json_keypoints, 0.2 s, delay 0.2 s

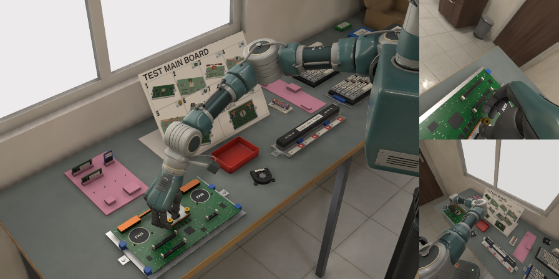R 537 165 855, -3 -9 -100, 31 95 -9, 15, tips 14 30 125, 24 62 125, 6 59 124, -10 42 56, -22 42 51. Base. Camera 190 948 1802, 23 -75 -63, -96 -29 0
{"arm": {"points": [539.7, 175.4, 974.6, 531.3, 148.6, 856.6, 542.0, 181.7, 853.5], "thumb": [14.4, 30.4, 124.6], "index": [23.5, 61.5, 124.7], "middle": [5.9, 59.3, 124.1], "ring": [-9.8, 42.1, 56.0], "little": [-22.0, 42.1, 50.6]}, "base": [0.0, 0.0, 0.000]}

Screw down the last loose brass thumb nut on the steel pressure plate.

{"arm": {"points": [534.0, 173.7, 974.8, 544.0, 148.0, 856.8, 531.7, 179.7, 853.8], "thumb": [14.0, 30.7, 124.0], "index": [23.5, 61.1, 124.7], "middle": [6.0, 59.4, 124.1], "ring": [-9.9, 41.9, 56.0], "little": [-21.6, 42.2, 50.5]}, "base": [0.1, -0.1, 0.000]}
